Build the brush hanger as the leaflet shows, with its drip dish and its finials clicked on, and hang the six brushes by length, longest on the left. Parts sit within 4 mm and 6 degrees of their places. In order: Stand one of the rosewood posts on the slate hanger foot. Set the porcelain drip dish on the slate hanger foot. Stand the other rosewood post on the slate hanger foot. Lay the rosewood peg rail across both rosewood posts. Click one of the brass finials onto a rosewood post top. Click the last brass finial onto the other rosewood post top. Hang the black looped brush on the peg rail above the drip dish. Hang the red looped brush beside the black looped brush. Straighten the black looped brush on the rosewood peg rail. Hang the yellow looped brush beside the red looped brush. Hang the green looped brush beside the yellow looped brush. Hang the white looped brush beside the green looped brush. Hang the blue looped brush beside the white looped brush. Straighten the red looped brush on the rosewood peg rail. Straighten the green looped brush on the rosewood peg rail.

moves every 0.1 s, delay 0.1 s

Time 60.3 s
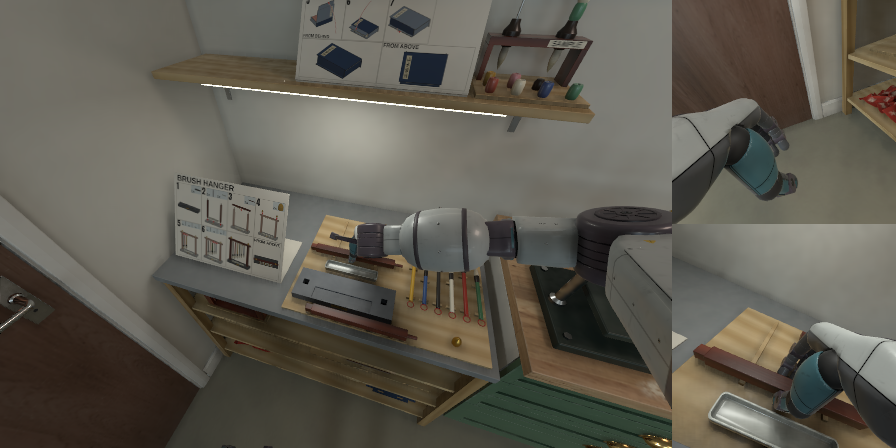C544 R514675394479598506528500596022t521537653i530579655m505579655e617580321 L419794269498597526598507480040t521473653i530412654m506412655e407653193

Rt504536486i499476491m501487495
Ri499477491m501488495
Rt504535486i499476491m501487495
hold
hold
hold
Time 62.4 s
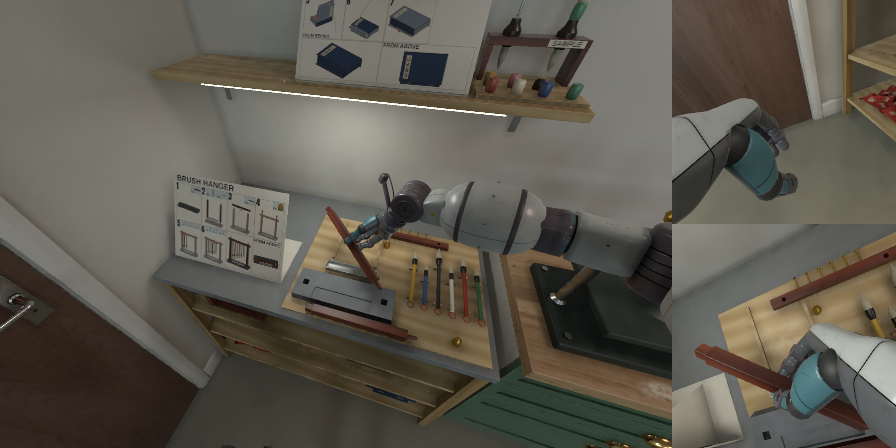C544 R512650386413549494544582537018t521539653i529577655m506577654e634580307 L419794269498597526598507480040t521473653i530412654m506412655e407653193

R498491491485517519500
R496493490484516519500
R495494491484516519500
R495494491485516519500
R495494491485516519500
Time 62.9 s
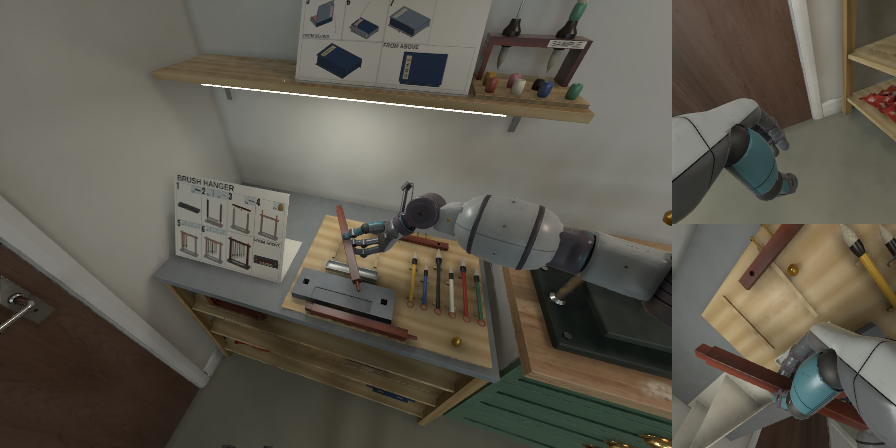C544 R509645383402518512519598501018t521539653i529577655m506577654e639586299 L419794269498597526598507480040t521473653i530412654m506412655e407653193

R495494490484516519500
R493494490484516519500
R492494490485516519500
R492494491485516519500
R492494491484516519500
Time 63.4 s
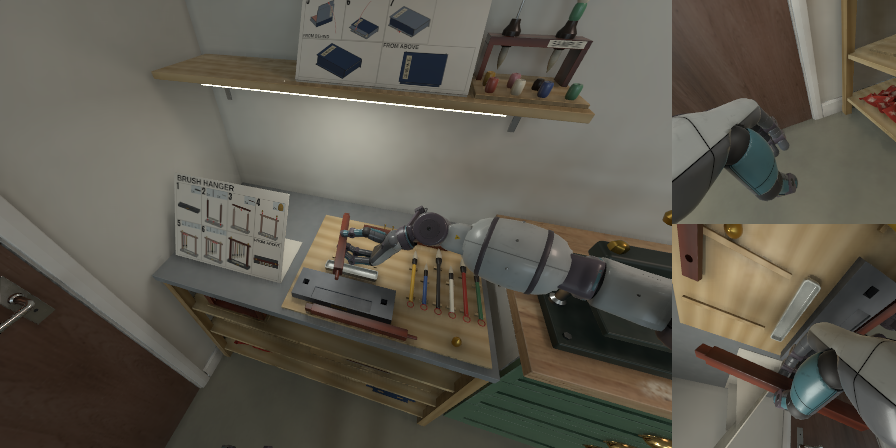C544 R506640379408494539482595473018t521539653i529577655m506577654e642593290 L419794269498597526598507480040t521473653i530412654m506412655e407653193

R492495491484516519500
R491494490484516519500
R490494491484516518500
R489493492484516518500
R489494492484516518500
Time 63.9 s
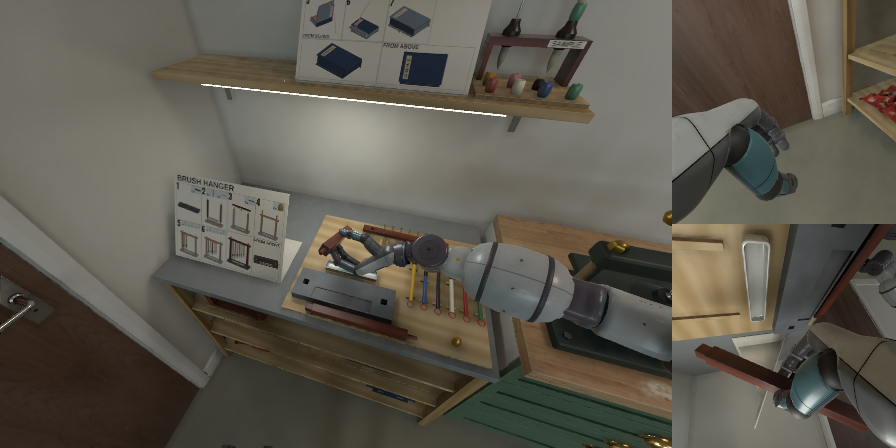C544 R502637376428483567444572459018t521539653i529577655m506577654e643600283 L419794269498597526598507480040t521473653i530412654m506412655e407653193

R489494492484516518500
R489493493484516518500
R488492493484516518500
R487492493483516517500
R488492494483516516500e493502510
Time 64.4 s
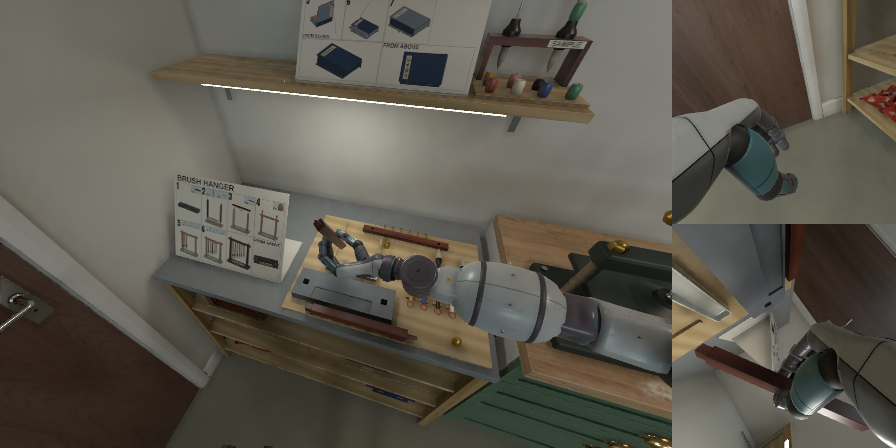C544 R497634373457489589414536463018t522539653i529577655m506577654e641601285 L419794269498597526598507480040t521473653i530412654m506412655e407654193

R488493495483516516500e490509507
R488495495483516516500e487514506
R488491496483516516500
R488493497482517516500
R489493498482517515500
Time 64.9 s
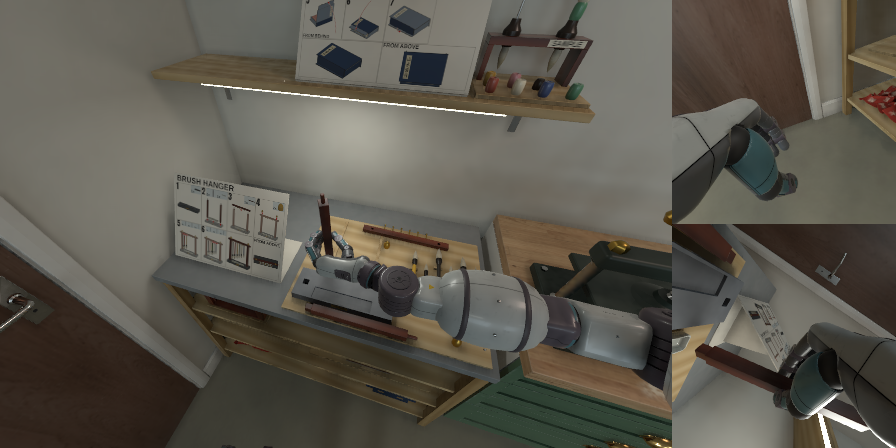C544 R493631372485511598401501485018t522539653i529577655m506577654e634607288 L419794269498597526598507480040t521473653i530412654m506412655e407653193

R489493498483517515500
R490495498483518514500
R490498499483518515500t503535486i500476490e471523507
R492500500484518514500
R495507501487515512500
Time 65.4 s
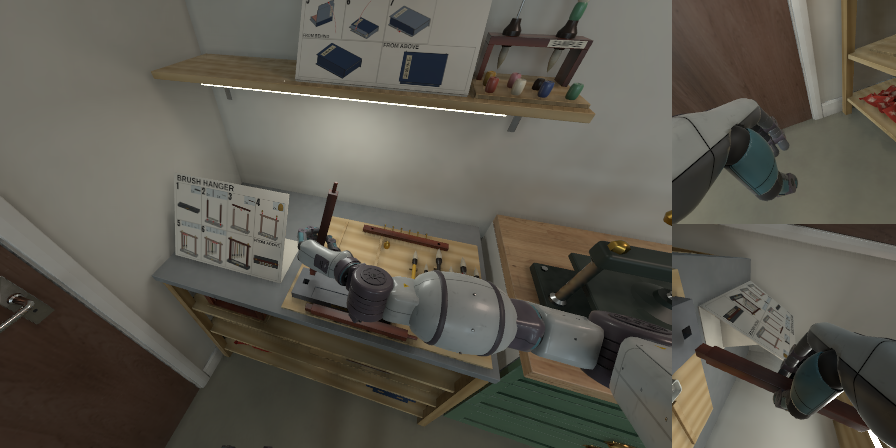C544 R489631371508541591405475520018t521539653i528577654m506577654e621618292 L419794269498597526598507480040t521473653i530412654m506412655e407653193

R497513500491511509500
R499510500
hold
hold
hold
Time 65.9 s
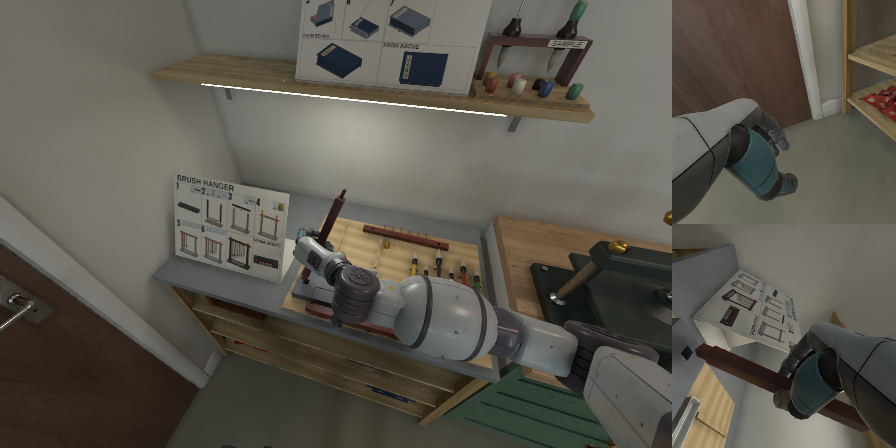C544 R488634371513549586410470531018t521539653i528577654m506577654e616623290 L419794269498597526598507480040t521473653i530412654m506412655e407653193

R499506500500502500500
R499511499499503499500
R499512499
R500506500
R502504501
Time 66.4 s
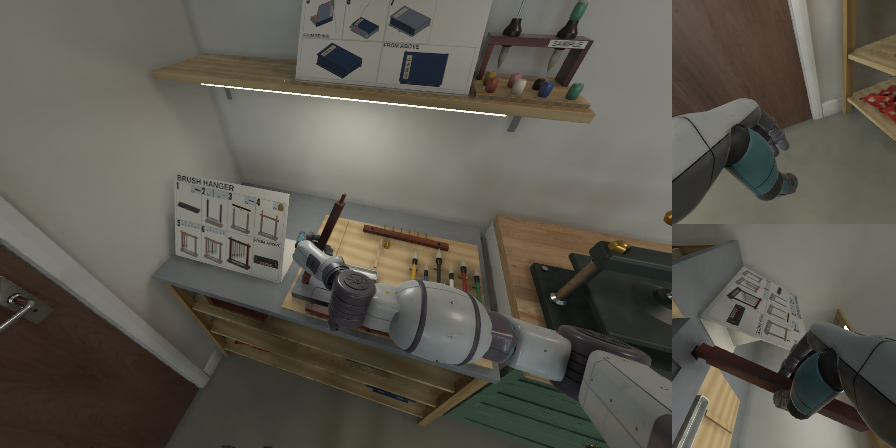C544 R488639371516550585410471533018t521539653i528577654m506577654e615626289 L419794269498597526598507480040t521473653i530412654m506412655e407653193

R503502502
R503501502500500499500
R501499500501500498500
R494498496504500494500
R487497493506500489500e484502511
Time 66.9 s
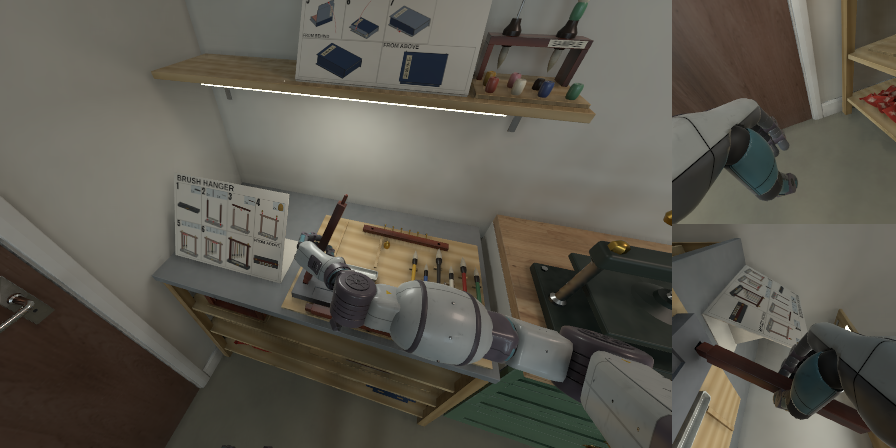C544 R489639371518547586409474533018t521539653i528577654m506577654e614626289 L419794269498597526598507480040t521473653i530412654m506412655e407653193

R483497491507500487500e479503514
R482497491507500487500e478504513
R482500490506500487500e477507511
R483499490507500487500e477506510
R484501491506500488500e478505509
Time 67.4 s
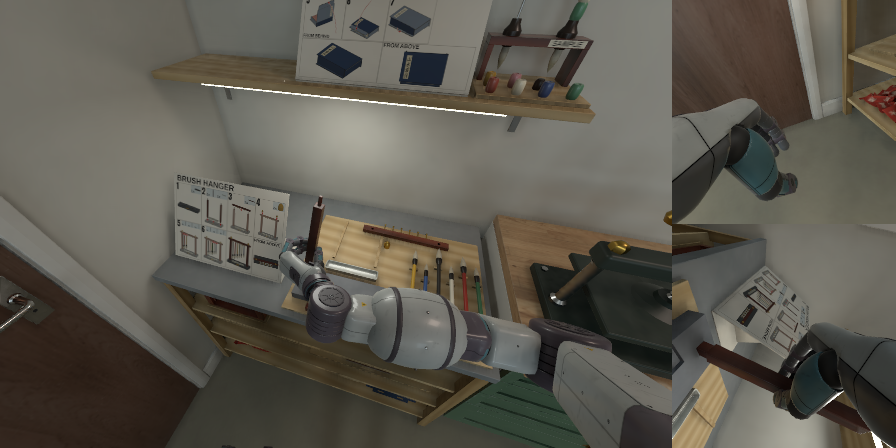C544 R480637366527531591405491531018t521539653i528577654m506577654e603628295 L419794269498597526598507480040t521473653i530412654m506412655e407653193

R485502492506500489500t502535486m500488494
R489504494504500492500
R493505495
R496506497500500499500
R498508499500500499500
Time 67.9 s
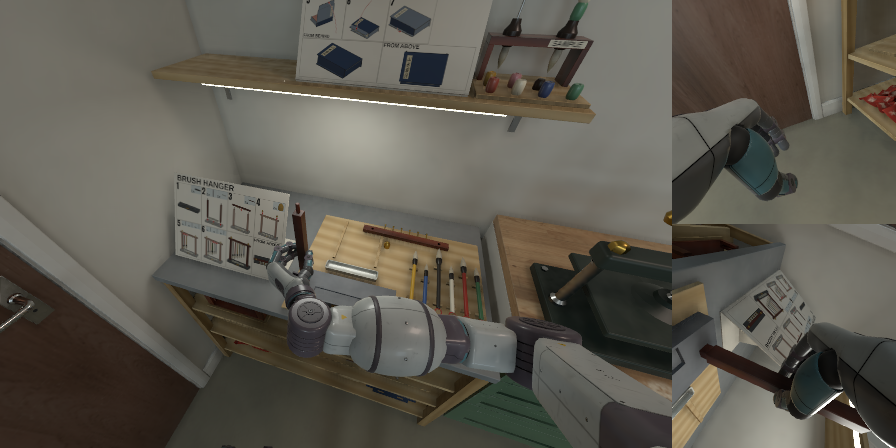C544 R475639363530522593405500530018t521539653i528577654m505577654e597630296 L419794269498597526598507480040t521473653i530412654m506412655e407653193

R499509500
R500508500
hold
R500502500
hold
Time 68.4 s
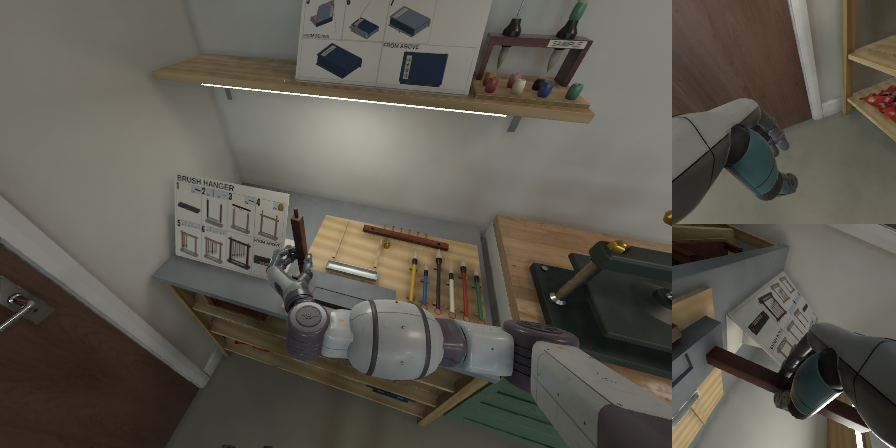C544 R475642364530522593405501530018t520539653i528577654m505577654e596631296 L419794269498597526598507480040t521473653i530412654m506412655e407653193

hold
Rt502527491i501481493m501491496
R500502500500500500500t500509498i501494498m500497499
Rt500499500i500501500m500501500
hold
Rt501500500i499501500m500501500
Rt501500500m500501500
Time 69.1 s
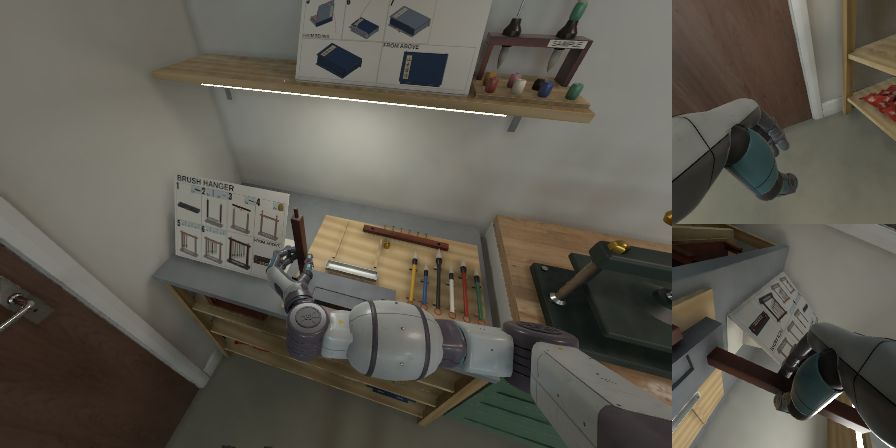C544 R475642363530522593405501530023t519536653i528579655m505579654e596632295 L419794269498597526598507480040t521473653i530412654m506412655e407653193

Rt501498500i500503500m500503500
Rt501494500i501507500m500506500
Rt502493500m501506500
Rt501496500i501504500m501503500
Ri501501500m501501500
Rt500501500
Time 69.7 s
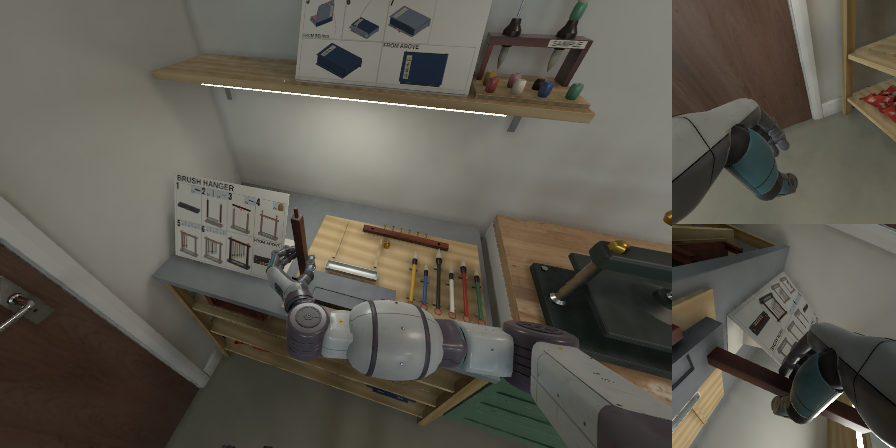C544 R475642363530522593405501530035t521530653i529586655m506585654e596632295 L419794269498597526598507480040t521473653i530412654m506412655e407653193

R500499498
R497499487
R494499475500501501500e493508494
R497500468497507507500e488517484
R506501468494513514500t500498500i500502500m500502500e487524474
R518505473493517518500t500494500i500505500m500506500e493525466
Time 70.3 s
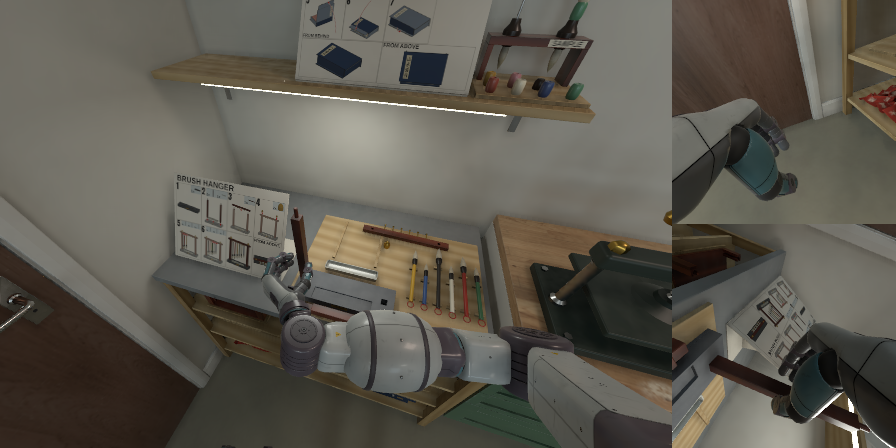C544 R474642353534527590407495536034t521531653i529586655m506585654e593638289 L419794269498597526598507480040t521473653i530412654m506412655e407653193

R529510481493519520500i500505500e502522465
R535512492493519520500
R537515500492519520500
R535514509492519521500
R532514515491519521500e505507480
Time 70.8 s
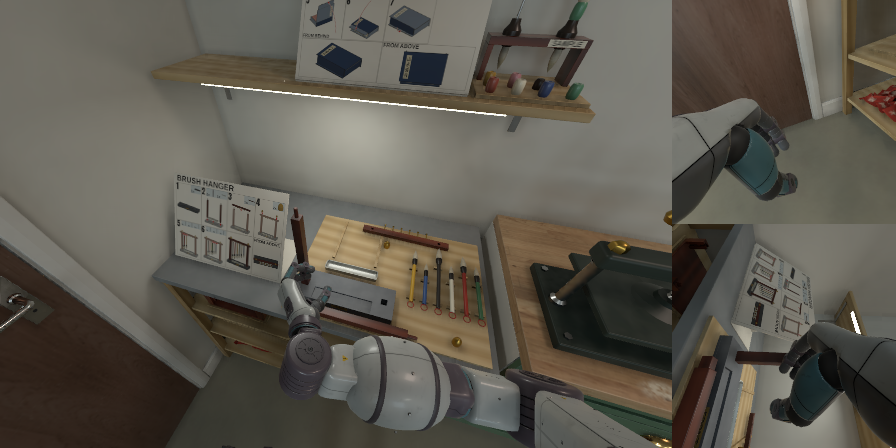C544 R491649347545554571429473565046t521525653i529591655m506591654e596646272 L419794269498597526598507480040t521473653i530412654m506412655e407653193

R529513521491519520500e501505487
R526512525490519520500e496505491
R522511529489518520500e491506495
R520509531489518520500e487506498
R518507533489519519500e483506502
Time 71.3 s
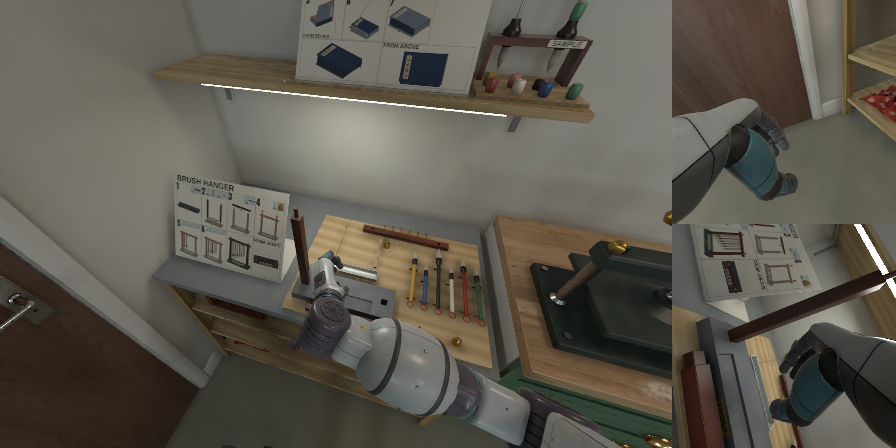C544 R504657358539581543467468589046t521525653i529591655m506591654e594649268 L419794269498597526598507480040t521473653i530412654m506412655e407653193

R516505534489519519500e479505505
R513505534488518519500e476505508
R512505533488518519500e474504509
R511507529489519518500e473504508
R509509525490518517500
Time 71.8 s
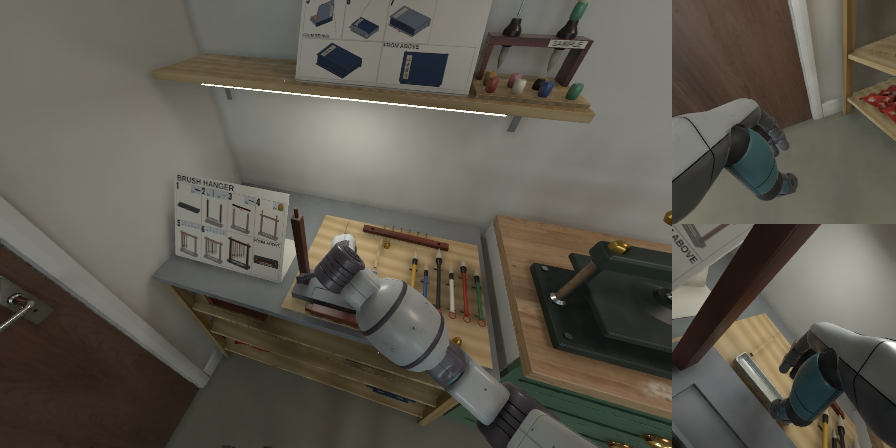C544 R511661374518598513508485599046t521525653i529591655m506591654e581651272 L419794269498597526598507480040t521473653i530412654m506412655e407653193

R506516516491514514500
R504519509494510510500
R502514503498506505500
hold
hold
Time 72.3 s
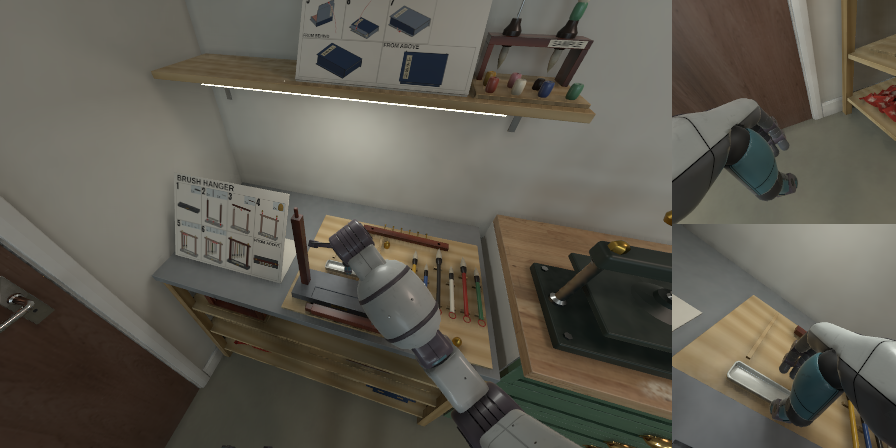C544 R512668380500600499528501596046t521525653i529591655m506591654e575653271 L419794269498597526598507480040t521473653i530412654m506412655e407653193

hold
R500510501
R500519503
R500522502
R500517501
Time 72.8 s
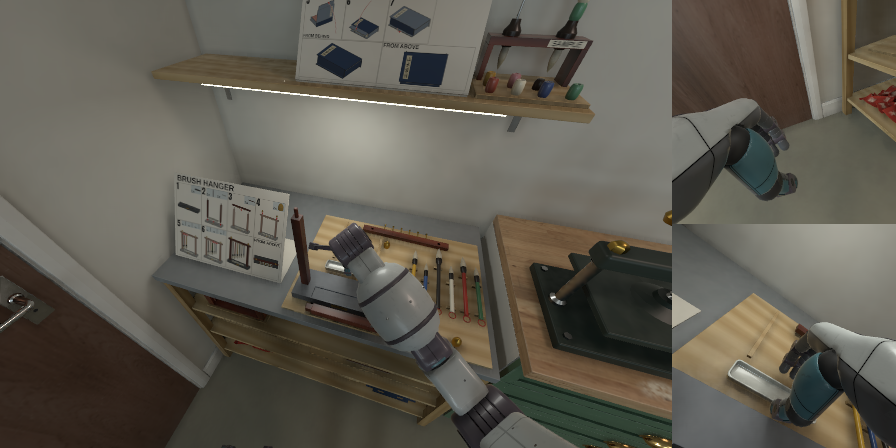C544 R512673380500600500528500596046t521525653i529591655m506591654e574654269 L419794269498597526598507480040t521473653i530412654m506412655e407653193

R500510500
R500504500
hold
Rt500502500i500498500m500499500
Rt500505500i500495500m500495500
hold
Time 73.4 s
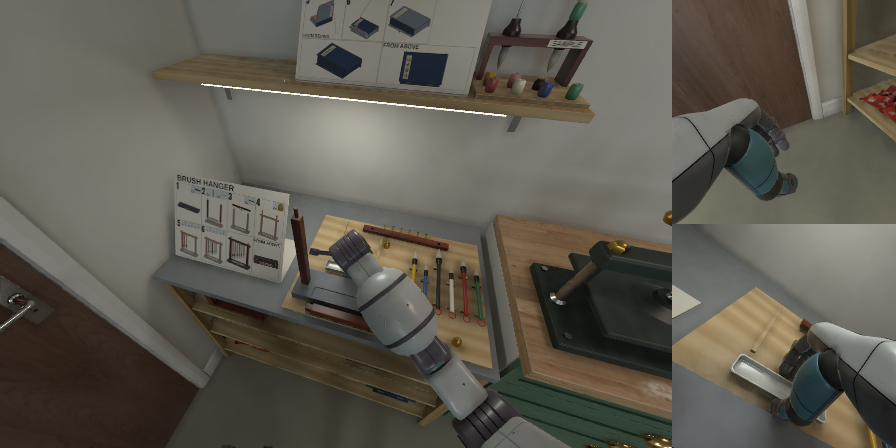C544 R512676381500600500528500596043t521527653i529590655m506591654e574654268 L419794269498597526598507480040t521473653i530412654m506412655e407653193

Rt500504500i500495500m500495500
Rt500498500i500495500m500495500
Ri500495500m500495500
Rt500499500i500499500m500501500
Rt501508499i500497499m500500499
